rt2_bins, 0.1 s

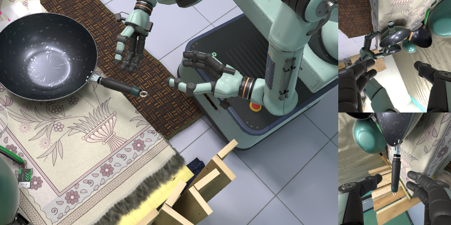R 584 -184 135, 75 58 -33, -42 4 -90, 64, tips 0 -44 177, 15 42 178, -15 42 178. L 512 -4 288, 51 -81 -28, 84 42 34, 100, tips 0 62 177, 15 -60 178, -15 -60 178. Camera 1000 367 1263, -35 -26 -90, -81 57 15

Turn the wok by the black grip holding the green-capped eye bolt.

0 135 134 125 128 128 128 153 128 130 128 128 126 128 128 126 128 128 128 128 128 128 128 87 128 128 128 128 128 128 128 128 128
